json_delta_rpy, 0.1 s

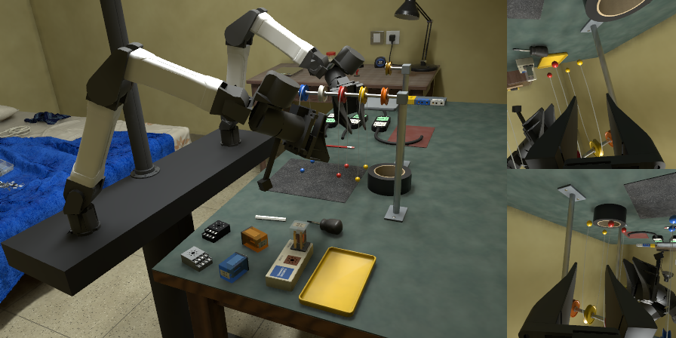R 523 19 189, 42 79 -45, -88 47 0, 36. L 516 274 171, 62 -68 -39, 78 60 18, 36. Camera 919 -815 576, -52 75 -40, 84 54 -8

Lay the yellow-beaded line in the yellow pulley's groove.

{"done": true}
